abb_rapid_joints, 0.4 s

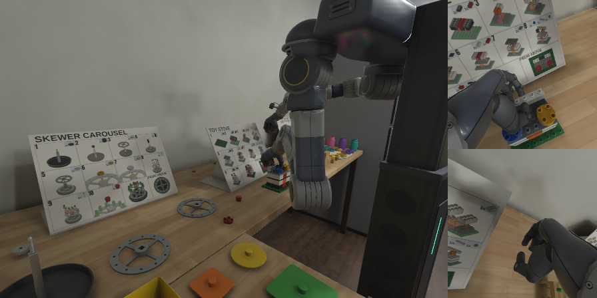R joints 42 92 -102 77 68 -50 46, 637 -230 196, 0 0 -100, 100 0 0, 5, tips 18 32 107, 18 62 108, 7 44 74, -10 40 66, -21 39 60. L joints 12 -7 -52 112 -21 -66 58, 389 -29 82, 10 -41 -91, -98 -20 -2, 5, tips 20 -32 107, 21 -58 108, 6 -45 63, -10 -43 55, -22 -42 51. Torso joints 630. Base. Camera -285 678 373, 83 -52 -21, -53 -85 2
T_ROB_R: MoveAbsJ [42.0,91.6,-101.8,76.5,68.3,-50.1,45.8], vmax, fine, tool0;
T_ROB_R: g_MoveTo 5.3;
T_ROB_R: Set_thumb [17.6,32.3,106.5];
T_ROB_R: Set_index [17.8,61.6,108.1];
T_ROB_R: Set_middle [6.6,43.6,73.8];
T_ROB_R: Set_ring [-9.6,40.2,66.2];
T_ROB_R: Set_little [-21.2,38.7,59.9];
T_ROB_L: MoveAbsJ [12.2,-6.8,-51.7,111.6,-21.3,-65.7,58.4], vmax, fine, tool0;
T_ROB_L: g_MoveTo 4.5;
T_ROB_L: Set_thumb [20.1,-32.0,106.9];
T_ROB_L: Set_index [21.3,-58.2,107.8];
T_ROB_L: Set_middle [6.5,-44.7,62.7];
T_ROB_L: Set_ring [-10.1,-42.9,55.3];
T_ROB_L: Set_little [-22.0,-41.8,50.8];
Set_torso [630.1];
Set_base [0.0,0.0,0.0];

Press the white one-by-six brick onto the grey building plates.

T_ROB_R: MoveAbsJ [41.9,91.6,-101.7,76.3,68.4,-50.1,45.6], vmax, fine, tool0;
T_ROB_R: g_MoveTo 5.6;
T_ROB_R: Set_thumb [17.6,32.1,106.6];
T_ROB_R: Set_index [17.7,61.0,107.8];
T_ROB_R: Set_middle [6.6,43.7,74.0];
T_ROB_R: Set_ring [-9.6,40.2,65.8];
T_ROB_R: Set_little [-21.0,38.8,59.9];
T_ROB_L: MoveAbsJ [12.1,-5.7,-52.3,110.3,-20.9,-66.5,59.4], vmax, fine, tool0;
T_ROB_L: g_MoveTo 0.0;
T_ROB_L: Set_thumb [19.5,-47.1,99.9];
T_ROB_L: Set_index [21.5,-43.7,99.2];
T_ROB_L: Set_middle [6.5,-44.8,62.7];
T_ROB_L: Set_ring [-10.4,-42.6,55.8];
T_ROB_L: Set_little [-21.4,-41.4,51.0];
Set_base [0.1,-0.1,0.0];
